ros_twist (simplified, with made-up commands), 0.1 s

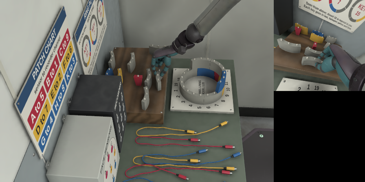R 634 -1 46, 16 23 -96, 97 -19 12, 4, tips 15 32 124, 16 59 125, 7 44 73, -10 40 65, -21 39 58. Base. Camera 522 1101 1064, 13 -69 -71, -99 -12 -7

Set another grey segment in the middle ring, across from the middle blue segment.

twist: {linear: {x: -0.008, y: -0.008, z: 0.049}, angular: {x: 0.00, y: 0.00, z: 0.00}}
gripper: {position: 0.000}
thumb: {thumb_x: 0.000, thumb_y: 0.000, thumb_z: 0.000}
index: {index_x: 0.000, index_y: 0.000, index_z: 0.000}
middle: {middle_x: 0.000, middle_y: 0.002, middle_z: -0.017}
ring: {ring_x: 0.000, ring_y: 0.000, ring_z: -0.017}
little: {little_x: 0.009, little_y: 0.000, little_z: -0.015}
cmd_vel: {linear: {x: 0.000, y: 0.000}, angular: {z: 0.00}}
